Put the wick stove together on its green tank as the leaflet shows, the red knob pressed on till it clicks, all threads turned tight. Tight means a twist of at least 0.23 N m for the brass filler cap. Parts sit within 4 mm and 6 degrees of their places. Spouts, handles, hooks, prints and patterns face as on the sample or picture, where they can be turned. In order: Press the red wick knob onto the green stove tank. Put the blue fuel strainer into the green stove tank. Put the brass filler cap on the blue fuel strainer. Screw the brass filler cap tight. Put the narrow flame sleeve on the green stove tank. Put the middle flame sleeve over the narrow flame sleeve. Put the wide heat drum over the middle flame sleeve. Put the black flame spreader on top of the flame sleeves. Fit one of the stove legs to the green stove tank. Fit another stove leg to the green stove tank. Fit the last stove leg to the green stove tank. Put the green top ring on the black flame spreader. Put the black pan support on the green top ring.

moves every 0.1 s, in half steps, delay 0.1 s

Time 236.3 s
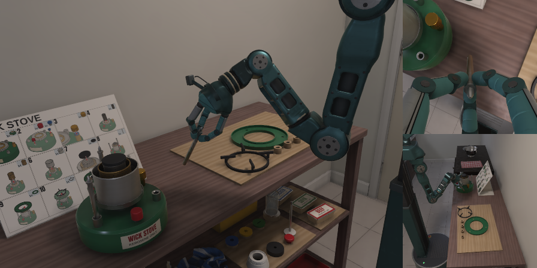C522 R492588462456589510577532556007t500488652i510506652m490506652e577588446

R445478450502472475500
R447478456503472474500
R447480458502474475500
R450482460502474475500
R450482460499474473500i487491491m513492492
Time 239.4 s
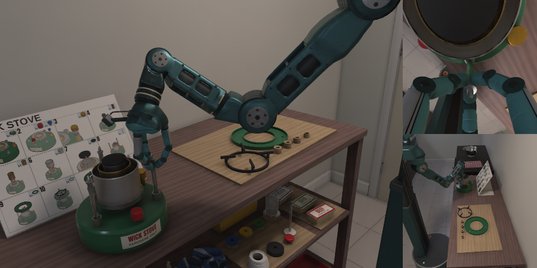C522 R465595438500600500546500589007t500489651i510506652m490506652e531568447

R500502500t500501499i499499499m501499499
Rt500499500i501500500m499500500
Rt500498500i501501500m499501500
Rt500498500i502501500m498501500
Rt500498500i502501500m498501500
Rt500493500i506504500m493504500
Rt500487500i511506500m489507500
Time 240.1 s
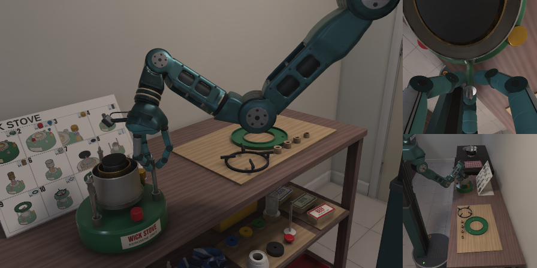C522 R465595438501600500546500589013t500485652i513508652m487507652e531568447

Rt500482501i515509501m485509501
Rt500481501i517510501m483510501
Rt500481500i517510500m483510500
Rt500484500i515509500m485509500
hold
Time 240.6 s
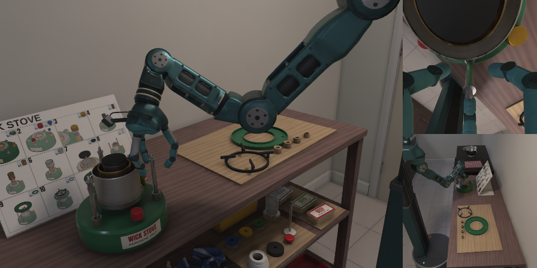C522 R465595438500600500546500589063t500459652i534520653m466520653e531568447

hold
hold
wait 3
R500492500
R500472500
R499456511503500503500
